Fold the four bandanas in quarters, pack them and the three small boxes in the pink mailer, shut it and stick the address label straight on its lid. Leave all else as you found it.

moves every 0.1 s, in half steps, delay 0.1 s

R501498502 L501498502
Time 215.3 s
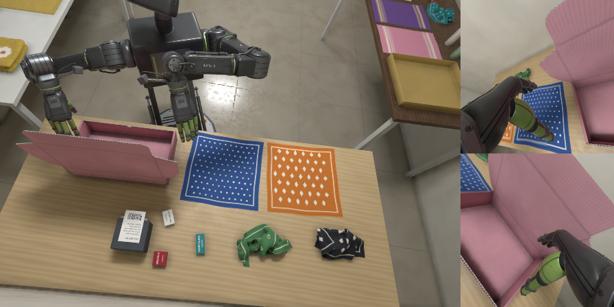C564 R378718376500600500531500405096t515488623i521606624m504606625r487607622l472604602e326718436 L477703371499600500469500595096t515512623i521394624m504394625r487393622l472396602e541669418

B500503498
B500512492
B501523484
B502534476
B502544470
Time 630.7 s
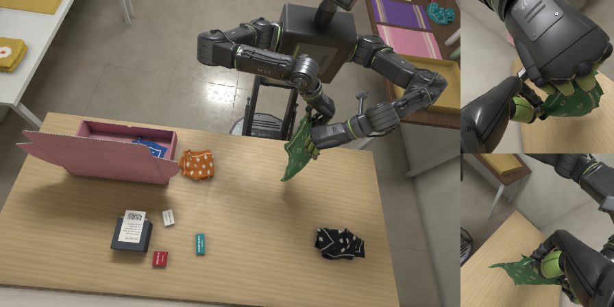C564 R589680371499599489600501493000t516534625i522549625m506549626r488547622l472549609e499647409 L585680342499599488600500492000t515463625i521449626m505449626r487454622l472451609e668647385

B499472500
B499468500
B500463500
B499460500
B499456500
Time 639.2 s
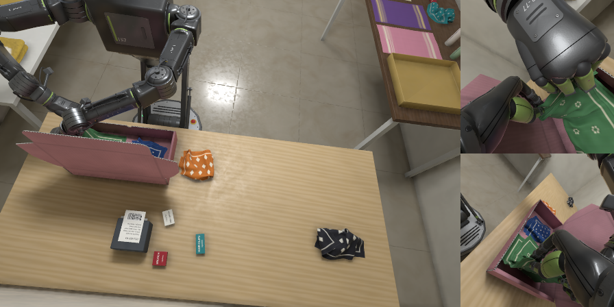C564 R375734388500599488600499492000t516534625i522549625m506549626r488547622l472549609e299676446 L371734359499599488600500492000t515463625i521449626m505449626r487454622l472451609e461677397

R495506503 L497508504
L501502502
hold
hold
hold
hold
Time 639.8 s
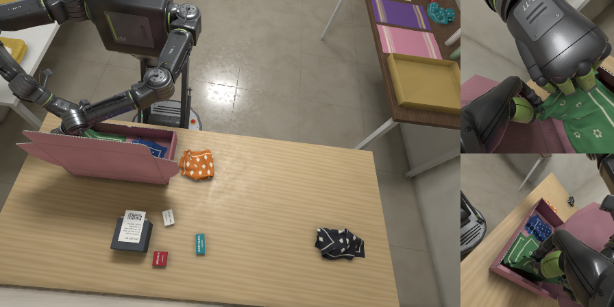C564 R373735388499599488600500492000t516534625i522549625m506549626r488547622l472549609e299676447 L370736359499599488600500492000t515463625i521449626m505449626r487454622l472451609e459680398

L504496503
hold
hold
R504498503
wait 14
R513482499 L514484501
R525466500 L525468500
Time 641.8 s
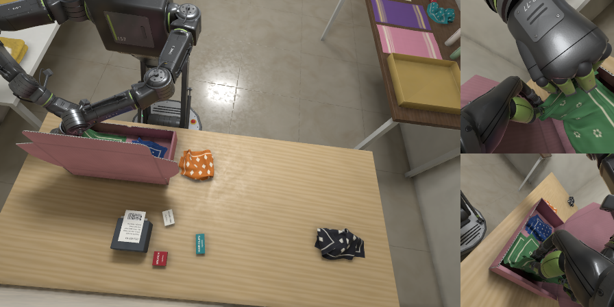C564 R374735388499599488600500492000t516534625i522549625m506549626r488547622l472549609e299676446 L370735359499599488600500492000t515463625i521449626m505449626r487454622l472451609e460679398

R537452500 L538452499
R545444498 L546444500
R549438498 L549438498
R549438498e523466471 L547438499e537466497
R547438499 L546438500e534464499
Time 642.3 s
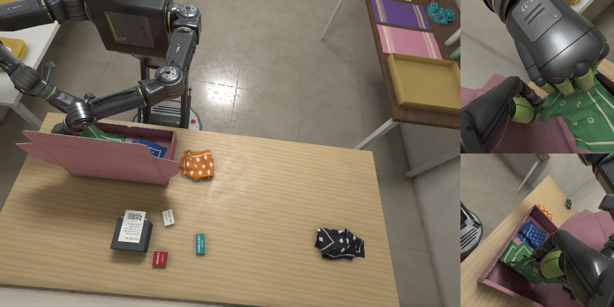C564 R383723387499599488600500492000t516534625i522549625m506549626r488547622l472549609e302671441 L380723358499599487600500492000t515463625i521449626m505449626r487454622l472451609e470673396

R548438501 L547440502
R548438501 L547440502
R548440501 L548442501
R549440502 L549440502
R550440504 L550440504
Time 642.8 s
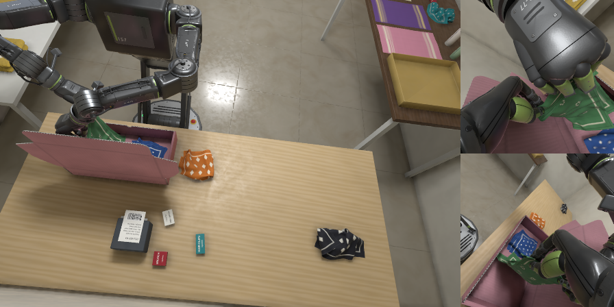C564 R397705387499599488600500492000t516534625i522549625m506549626r488547622l472549609e311660432 L393705358499599487600500492000t515463625i521449626m505449626r487454622l472451609e483663397

R550440504e536462478 L550442504e533470509
R552440503499500498500 L550442504
R552442503 L552442503
R552442503 L551442501
R550444504 L550444504
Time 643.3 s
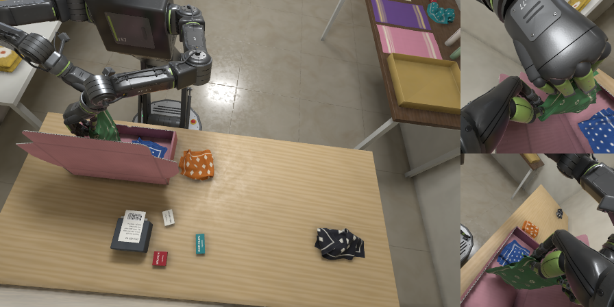C564 R411690387499599488600500492000t516534625i522549625m506549626r488547622l472549609e322651426 L407689358499599487600500492000t515463625i521449626m505449626r487454622l472451609e493656400

R549446505 L549446505
R540456505e535468490 L539456504
R528468505 L527470503
R513484502 L513484502
hold
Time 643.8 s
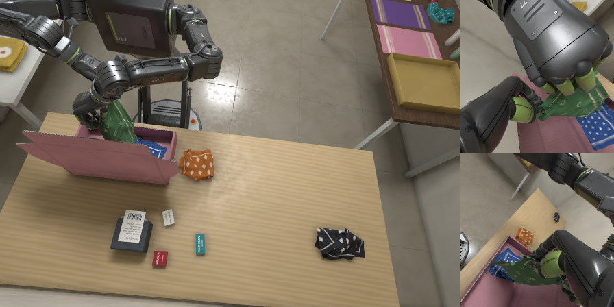C564 R421679388499599488600500492000t516534625i522549625m506549626r488547622l472549609e329644423 L417679359499599487600500492000t515463625i521449626m505449626r487454622l472451609e498653402

hold
R499498503
hold
R502498503
L500498504
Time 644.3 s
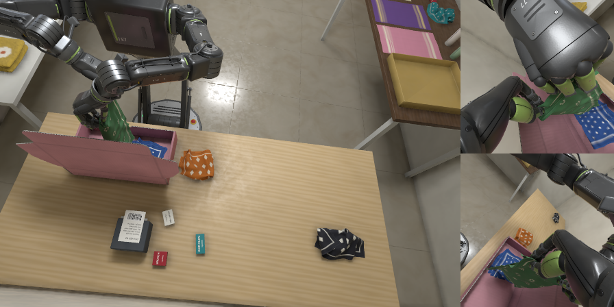C564 R421678388499599488600500492000t516534625i522549625m506549626r488547622l472549609e330644423 L417678358499599488600500492000t515463625i521449626m505449626r487454622l472451609e498653402

hold
hold
hold
B500501500
B500505500
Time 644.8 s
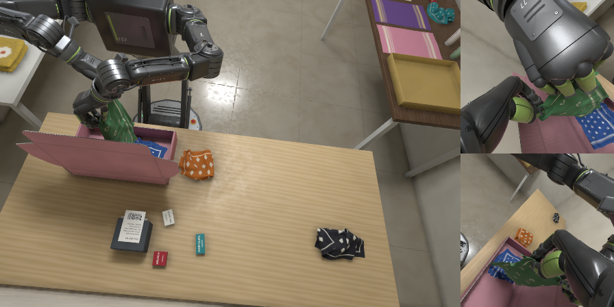C564 R421678388499599488600500492000t516534625i522549625m506549626r488547622l472549609e330644423 L417678359499599488600500492000t515463625i521449626m505449626r487454622l472451609e498653402

B500510500
B501516500
B501522500
B501527500
B501531501
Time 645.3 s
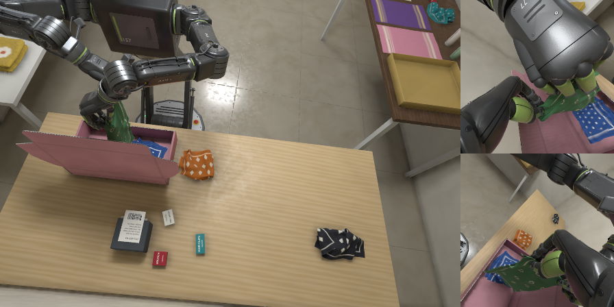C564 R429678387499599488600500492000t516534625i522549625m506549626r488547622l472549609e340644422 L425678358499599488600500492000t515463625i521449626m505449626r487454622l472451609e508653401

L502498503 B501536501
B501540500
B501544500
B501548501
B501552501
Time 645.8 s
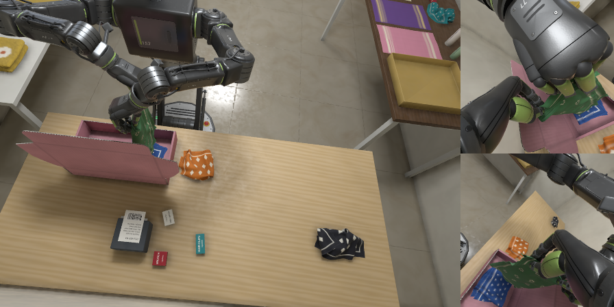C564 R448678385500599488600500493000t516534625i522549625m506549626r488547622l472549609e357644420 L444678356499599488600500492000t515463625i521449626m505449626r487454622l472451609e526653399

B501555500
B502558500
B502561501
B502562501
B501564501
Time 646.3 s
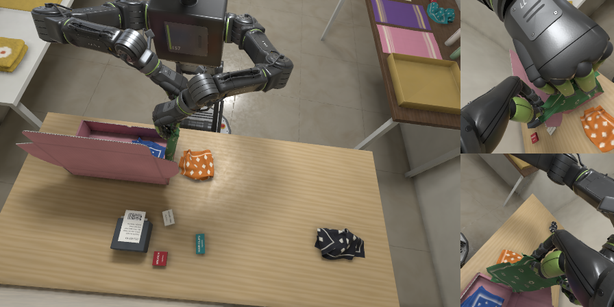C564 R483678381499599488600500493000t516534625i522549625m506549626r488547622l472549609e395644415 L479678352499599488600500493000t515463625i521449626m505449626r487454622l472451609e564653395

B501566501
B502567501
B502568500
B502566500
B502566501
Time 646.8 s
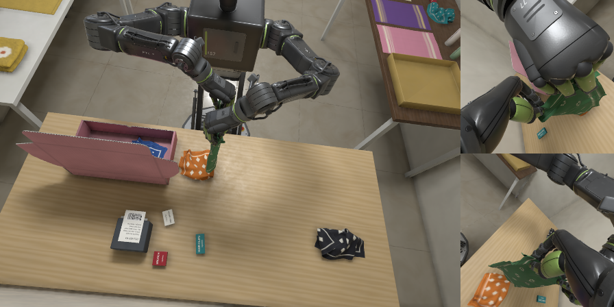C564 R520678377499599488600500493000t516534625i522549625m506549626r488547622l472549609e432644412 L516678348499599488600500493000t515463625i521449626m505449626r487454622l472451609e601653392

B502565501
B501564500
B501562500
B502560501
B502557501
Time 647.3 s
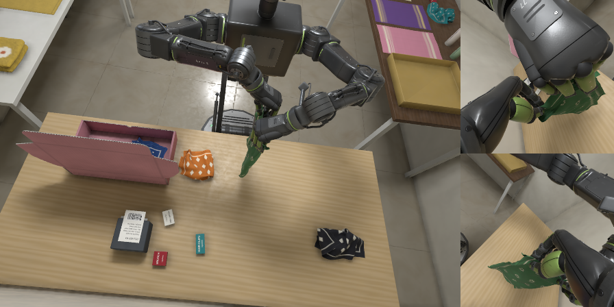C564 R555678374499599488600500493000t516534625i522549625m506549626r488547622l472549609e467644408 L552678345499599488600500493000t515463625i521449626m505449626r487454622l472451609e635653388

B501554501
B501549501
B502546500
B501542500
B501538500
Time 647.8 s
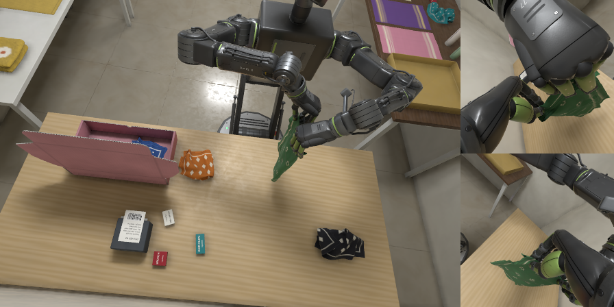C564 R581678371499599488600500494000t516534625i522549625m506549626r488547622l472549609e489644405 L578678342499599488600500493000t515463625i521449626m505449626r487454622l472451609e658653386

B501533501
B501529500
B500523500
B500518500
B500513500
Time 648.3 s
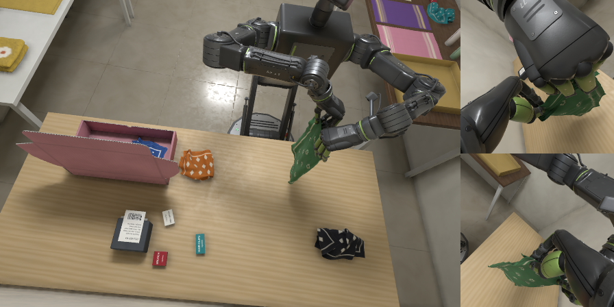C564 R600678369499599488600500494000t516534625i522549625m506549626r488547622l472549609e508644403 L597679340499599488600500493000t515463625i521449626m505449626r487454622l472451609e677653384

B500507500
hold
hold
hold
hold
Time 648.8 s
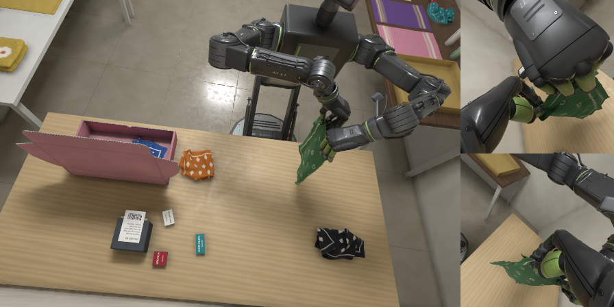C564 R602678369499599488600500494000t516534625i522549625m506549626r488547622l472549609e510644403 L599678340499599488600500493000t515463625i521449626m505449626r487454622l472451609e679653384

hold
hold
hold
hold
hold
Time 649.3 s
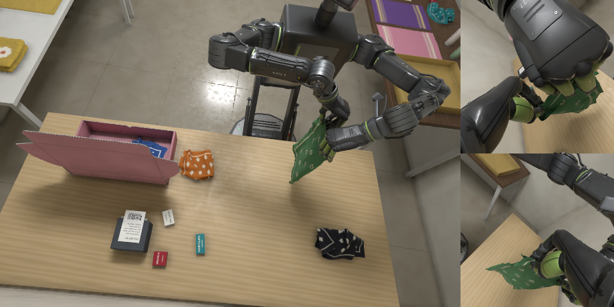C564 R602678369499599488600500494000t516534625i522549625m506549626r488547622l472549609e510644403 L599678340499599488600500493000t515463625i521449626m505449626r487454622l472451609e679653384

R518498504 L518498504
R539500504 L539500504
R559504504 L557504505
R571508504 L569506505
R571510504498502501500e557488482 L571510504
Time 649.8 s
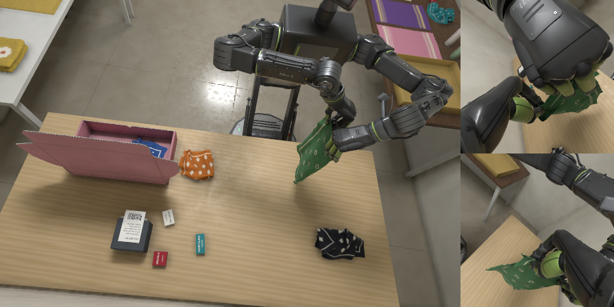C564 R609679369499599488600500494000t516534625i522549625m506549626r488547622l472549609e516643400 L606679340499599487600500493000t515463625i521449626m505449626r487454622l472451609e685655386

R565514505e554488486 L565514505502502499500
R557516505e551496485 L556516506
R555520504e551500485 L553518505
R552524503 L550524504
R550530504 L549530502e536518519
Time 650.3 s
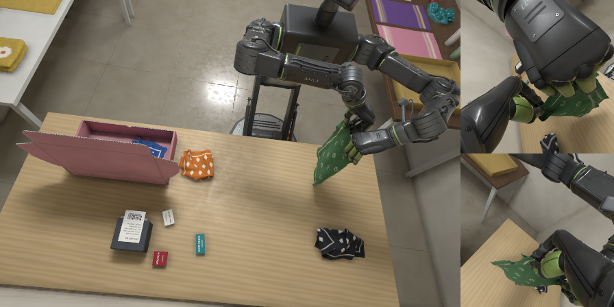C564 R629684370498599488600501493000t516534625i522549625m506549626r488547622l472549609e534641395 L625684341499599488600500493000t515463625i521449626m505449626r487454622l472451609e700661392

R545542503 L548542503e533518518
R540550503 L540550503
R521550504 L521552504
R497546504 L498544505
R467540507 L467540507
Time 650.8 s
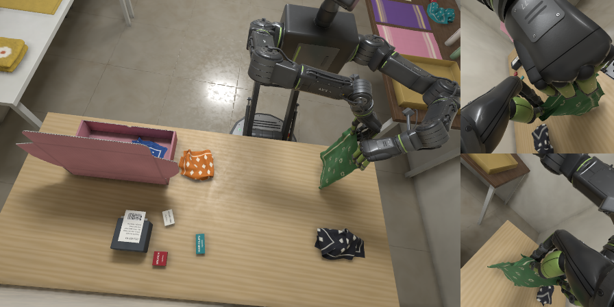C564 R639697370499599488600501493000t516534625i522549625m506549626r488547622l472549609e541646392 L635697341499599488600500493000t515463625i521449626m505449626r487454622l472451609e707667395

R446538510e454508503 L445536508
R434534509 L434534509
R431534508 L434534509
R439538509 L440538508
R447538507 L447538507e471508482
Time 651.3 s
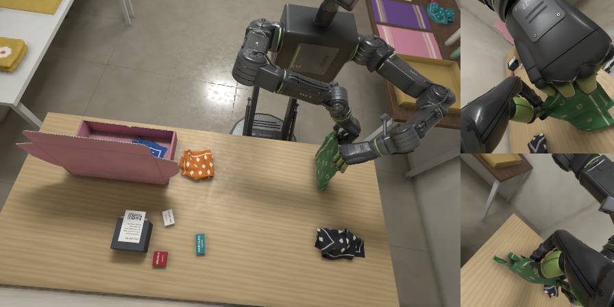C564 R624708371499599488600500493000t516534625i522549625m506549626r488547622l472549609e525650394 L620708343500599488600499493000t515463625i521449626m505449626r487454622l472451609e700670390

R448538506 L449538508
R447538507e456516511 L447536507
R445540508 L447538507
R447540507 L447538507
R447540507 L447540507
